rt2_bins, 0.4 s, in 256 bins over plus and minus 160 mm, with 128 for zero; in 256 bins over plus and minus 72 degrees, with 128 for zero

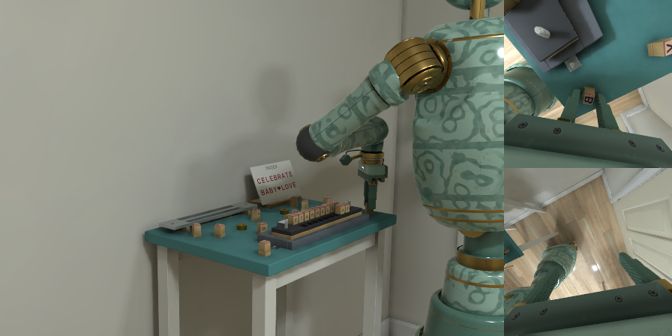R 339 -458 342, 0 0 -100, 0 -100 0, 110. L 357 18 32, 0 0 -100, 85 -53 0, 30. Base. Camera -804 1380 438, 77 -61 -17, -62 -78 1

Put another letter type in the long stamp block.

0 128 128 128 128 128 128 0 128 128 128 128 128 128 255 128 128 128
